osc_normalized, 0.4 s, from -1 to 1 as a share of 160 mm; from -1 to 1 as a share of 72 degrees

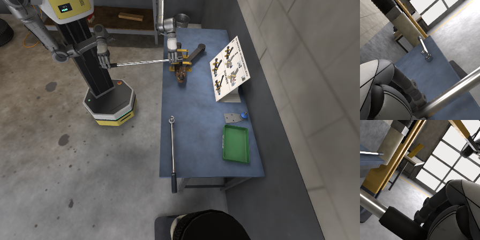R 363 0 130, 35 -20 -91, 73 -56 40, 19, tips 15 30 134, 25 65 136, 6 66 135, -10 67 131. L 628 363 157, 20 -7 -98, -78 59 -20, 7, tips 17 -38 133, 25 -61 135, 6 -62 135, -12 -69 130. Base. Camera 1351 -324 1025, -32 39 -87, 69 72 7

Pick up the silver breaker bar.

[-0.057, 0.004, -0.066, -0.041, -0.048, -0.002, 0.91, 0.000, 0.000, 0.000, 0.000, 0.000, 0.000, 0.000, 0.000, 0.000, -0.006, 0.007, 0.005, -0.060, 0.007, -0.084, -0.040, -0.049, 0.001, 1.00, 0.000, 0.000, 0.000, 0.000, 0.000, 0.000, 0.000, 0.000, 0.000, 0.000, 0.000, 0.000, 0.000, 0.000, 0.000]
